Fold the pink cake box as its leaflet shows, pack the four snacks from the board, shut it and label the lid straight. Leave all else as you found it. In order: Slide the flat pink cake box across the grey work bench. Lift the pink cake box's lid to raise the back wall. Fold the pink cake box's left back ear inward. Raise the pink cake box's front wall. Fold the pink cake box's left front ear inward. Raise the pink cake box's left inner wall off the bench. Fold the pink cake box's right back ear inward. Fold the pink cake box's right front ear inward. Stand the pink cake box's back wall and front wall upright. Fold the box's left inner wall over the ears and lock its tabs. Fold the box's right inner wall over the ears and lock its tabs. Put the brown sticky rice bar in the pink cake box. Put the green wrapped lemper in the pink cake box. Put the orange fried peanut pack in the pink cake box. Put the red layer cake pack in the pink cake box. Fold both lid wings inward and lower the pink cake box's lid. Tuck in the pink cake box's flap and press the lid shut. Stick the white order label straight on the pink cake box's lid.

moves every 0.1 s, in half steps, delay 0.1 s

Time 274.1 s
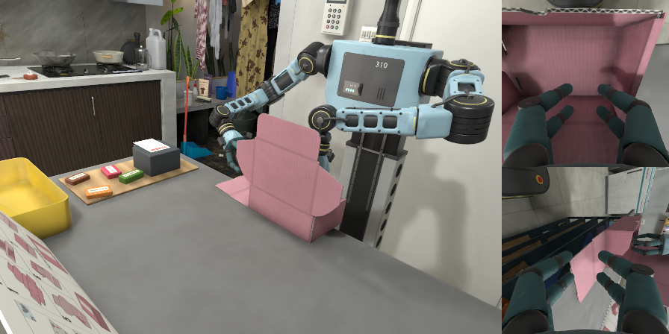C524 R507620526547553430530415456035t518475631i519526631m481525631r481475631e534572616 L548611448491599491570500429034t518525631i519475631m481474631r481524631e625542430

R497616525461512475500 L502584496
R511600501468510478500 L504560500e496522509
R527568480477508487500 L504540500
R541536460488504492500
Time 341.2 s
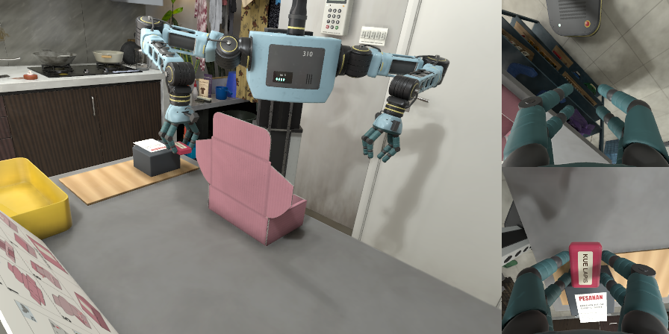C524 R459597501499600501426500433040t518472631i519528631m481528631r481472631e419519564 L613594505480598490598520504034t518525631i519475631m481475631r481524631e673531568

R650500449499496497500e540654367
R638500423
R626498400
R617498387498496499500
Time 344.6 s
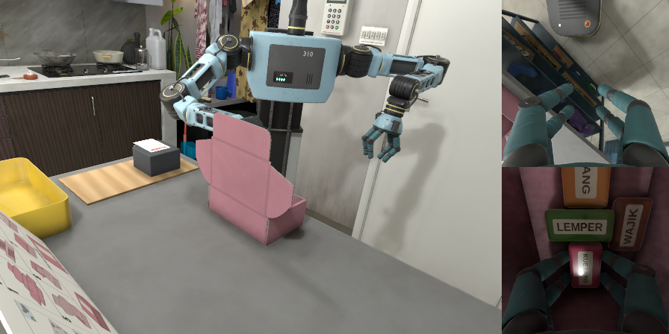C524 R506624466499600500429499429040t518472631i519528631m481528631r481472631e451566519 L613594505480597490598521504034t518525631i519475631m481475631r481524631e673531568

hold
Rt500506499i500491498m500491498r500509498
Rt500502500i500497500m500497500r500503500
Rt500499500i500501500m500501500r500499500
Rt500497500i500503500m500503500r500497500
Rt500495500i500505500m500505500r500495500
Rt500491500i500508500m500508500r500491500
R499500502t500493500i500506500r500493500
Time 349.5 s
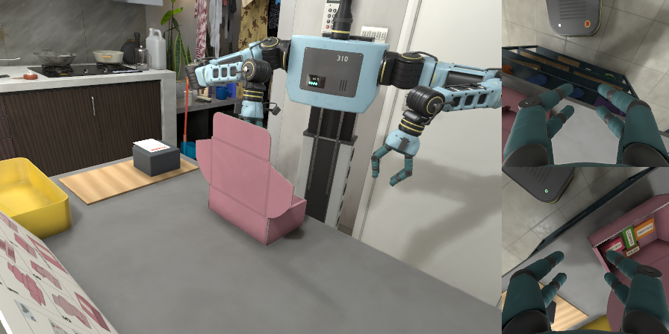C524 R508590497495598482523483404058t518463631i519537631m481537631r481463631e465551567 L604594462478597502586521453034t518525631i519475631m481475631r481524631e689531485

B511540431
B509537438
R498500504 B507532446
B506527456
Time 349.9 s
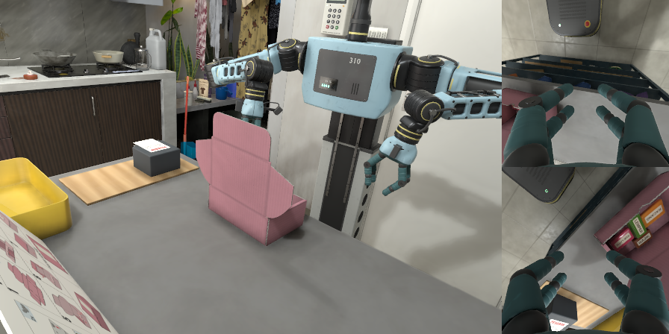C524 R508590502491598483503483401058t518463631i519537631m481537631r481463631e480551579 L595594448479597507574521436034t518525631i519475631m481475631r481524631e682531454

B505520466
B503514476
B502508487
hold
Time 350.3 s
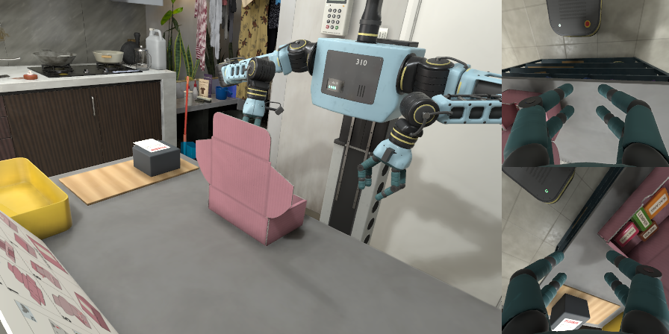C524 R509590505489598484493483402058t518463631i519537631m481537631r481463631e489551585 L589594442480597509567521429034t518525631i519475631m481475631r481524631e676531438

hold
hold
R494496499496484509500t500512500i500488500m500488500r500512500 L487494494491514509500t500497499i500504499m500504499r500496499
R486494493492468516500 L471490482483530518500t500489497i500516495m500516495r500485495
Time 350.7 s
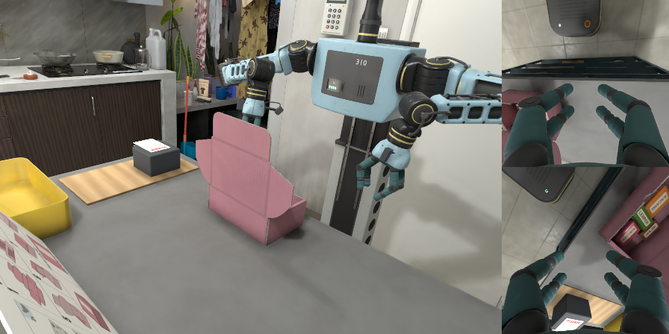C524 R509590506489598484492483402058t518463631i519537631m481537631r481463631e489551585 L589594442480597509566521428034t518525631i519475631m481475631r481524631e676531437

R476492489489450528500t500512500i500488500m500488500r500512500 L452482471474546528500t500496499i500506499m500505499r500495499
R469490486487438533500t500501499i500497499m500497499r500503499 L439478465469556534500t500489497i500517495m500517495r500484495
R467488487485432537500t500505499i500492498m500492498r500508498 L434474462466562539500t500500501i500501501m500501501r500499501
R465486486484428539500t500501500i500498500m500498500r500502500 L433476460465564541500t500492498i500511496m500511496r500489497
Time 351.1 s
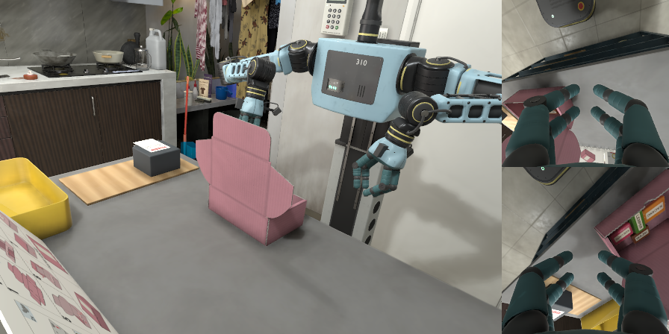C524 R505589503482595475519479404034t518475631i519525631m481525631r481475631e489550588 L582591437468595503545518413015t518517629i519486629m481485629r481515628e675531436

R465486486484428539500t500505500i500494499m500494499r500507499 L433476460463564542500t500506502i500490503m500490503r500509503
R465488486484428539500t500503501i500498501m500498501r500502501 L432476457463564542500r500509503
R465488486484428539500t500502500i500497500m500497500r500503500 L432476457463564542500
R466488484484428539500t500505499i500492498m500492498r500508498 L432476457463566542500m500495502
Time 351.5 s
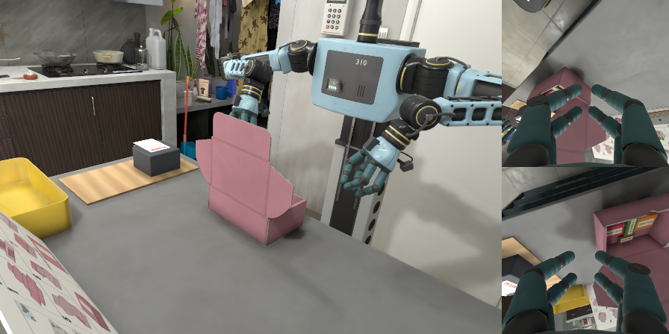C524 R499587500475587457562480424026t518479631i519520630m481521630r481480630e490546596 L569587430447585501506505400017t518518630i519485629m481485629r481515629e674532436

R464488483484428539500t500502500i500498500m500498500r500502500 L432476457463564542500
R463488485482430538500t500500501i500502501m500501501r500498501 L432476457464564543500
R463488485482430538500 L427476453468562540500
R463486485482430538500t500499500i500503501m500503501 L423476448473560534500
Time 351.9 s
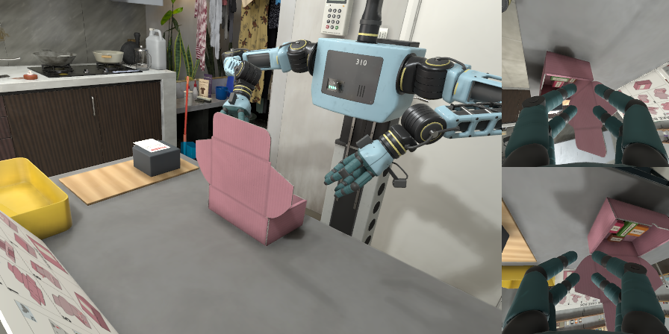C524 R493585496479577439591492459020t518481631i519517630m481517630r481483630e492543605 L557583423430571509469481407024t518520631i519480631m481480631r481519631e670534433

R463486485484428539500 L413484440491544514500e393522459
R461488484484428539500 L407492439511526494500
R459488483484428539500 L420498454521510483500
R459486483482428538500 L439506478519502482500
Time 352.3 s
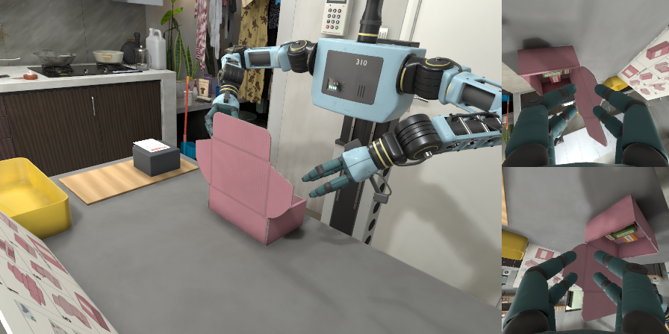C524 R487583493492567426599512500024t518480631i519520631m481520631r481480631e494540610 L542580413427564525446470421024t518520631i519480631m481480631r481519631e654538426

R457486480485428537500 L457522506512498488500
R455484473488432530500 L467540529
R447488449503448508500e468528403 L469550538501496498500
R441494428515468487500e463522368 L469548538
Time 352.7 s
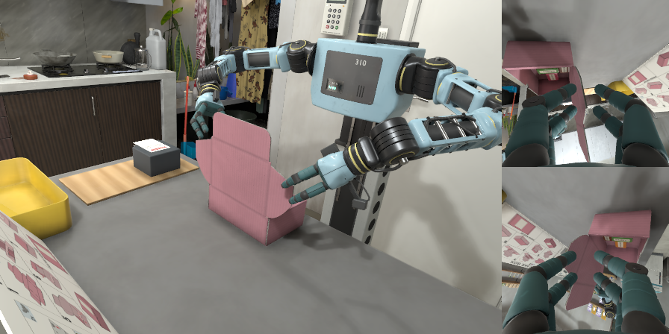C524 R479581489512561422586533538024t518480631i519520631m481520631r481480631e493542606 L533584412433567532443482420024t518520631i519480631m481480631r481520631e641540424

R456500429521486479500e470514371 L477532525
R480510444520496481500
R509524458
R530538465506504496500
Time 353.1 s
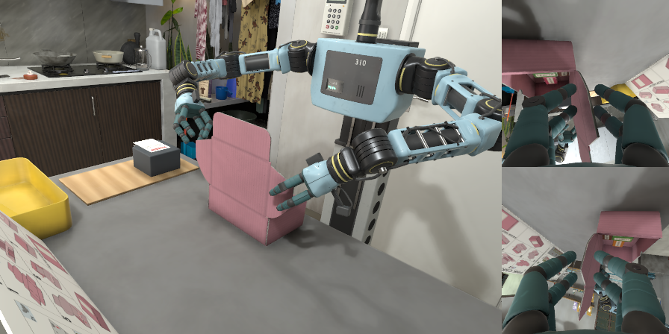C524 R471581478529566430582521553024t518480631i519520631m481520631r481480631e488545586 L528591417433567531444482419024t518520631i519480631m481480631r481520631e638542425

R539548468
R537546469 L501498503
R526532477
hold
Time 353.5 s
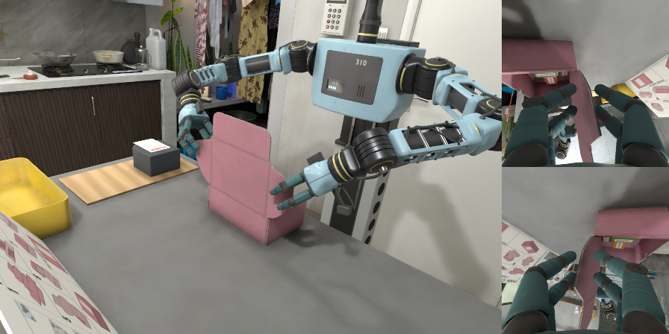C524 R476588472529567432583518553024t518480631i519520631m481520631r481480631e488548581 L529590417432567531445482419024t518520631i519480631m481480631r481520631e638542425

R505504498
hold
hold
Rt500505500i500495500m500495500r500506500 Lt500496500i500504500m500505499r500496500
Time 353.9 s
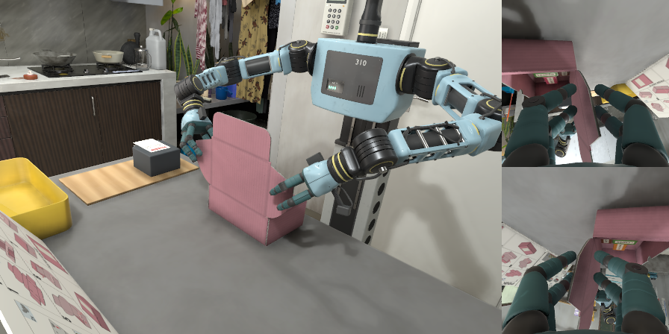C524 R477590470529567432583518552024t518480631i519520631m481520631r481480631e488549580 L529590417432567531445482419024t518520631i519480631m481480631r481520631e638542425

Lm500505499
Ri500495500m500495500r500506500 Li500504500m500505500r500496500
Rt500505500i500495500m500495500r500506500 Lt500496500i500504500m500504500r500496500
Ri500495500m500495500r500506500 Li500504500m500504500r500496500
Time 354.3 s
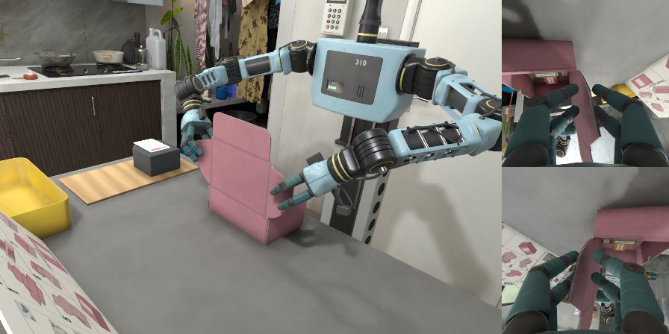C524 R477590470529567432583518552015t518485631i519516631m481516631r481485631e488549580 L528590417432567531445482419017t518517631i519483631m481484631r481516631e638542425

Rt500505500i500495500m500495500r500506500 Lt500496500i500504500m500504500r500496500
Rt500505500i500495500m500495500r500506500 Lt500496500i500504500m500504500r500496500
Rt500505500i500495500m500495500r500506500 Lt500496500i500504500m500504500r500496500
Rt500505500i500495500m500495500 Lt500496500i500504500m500504500r500496500
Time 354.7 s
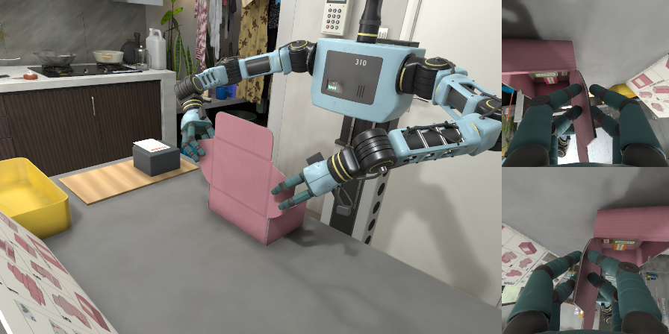C524 R477590470528567432583518552004t518490631i519510631m481510631r481491632e488549580 L528590417432567531445482419008t518512631i519488631m481488631r481512631e638542425

Rt500501500i500498499m500498499r500503499 Lt501496500i500504500m500505500r500496500
Rt500506496i500489494m500488494r500512493 Lt501496500i500504500m500505500r500496500
Rt500512493i500480489m500480489r500521488 Lt501500500i500501500m500501500r500499500
Rt500516491i500475485m500475485r500526484 Lt500495497i500509495m500510495r500490495
Rt500515492 Lt500488494i500518490m500519489r500481490
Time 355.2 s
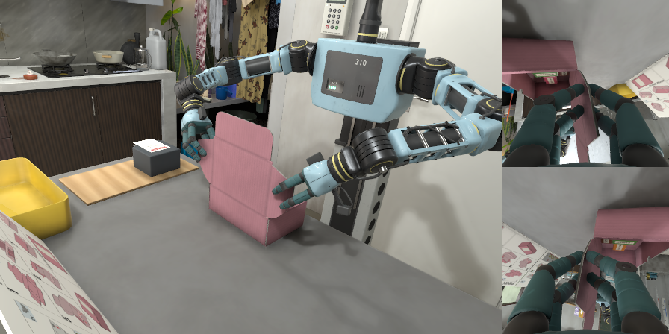C524 R477590470529567432583518552000t518493630i519508631m481508631r481494631e488549580 L529590417432567531444482419001t519509631i519491631m481491632r481508631e638542425

Ri500477486 Lt500484492i500524486m500525485r500476486
Li500522487m500523486
hold
hold
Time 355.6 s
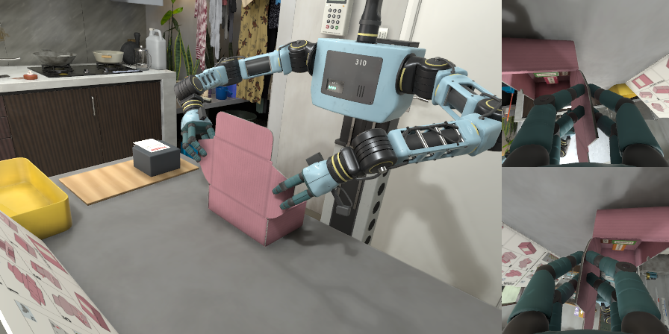C524 R477590470529567432583518553000t518493630i519507630m481507631r481494631e488549580 L528590417433567531444482419000t519507630i519493630m481493630r481507630e638542425

R503498504500502500500 L504498502500498500500
R506498505502510496500 L506498505504490497500
R510498507503518493500 L508498511507480494500
R515496509505528489500 L512498517511470494500
R521496512507534486500 L514498522514462493500
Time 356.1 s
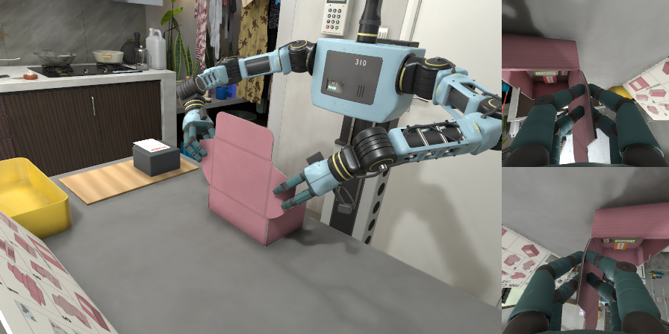C524 R478590470526567431587515547000t518493630i519507630m481507631r481494631e488549581 L529590418432567528450485415000t519507630i519493630m481493630r481507630e639541425

R525496512508538484500 L517498526515458492500e527476499
R526498510508540484500 L516498527518458491500e522476499
R525498507506542483500 L511498527519458493500e518478500
R525500503504542482500 L505498527520458496500e515486500
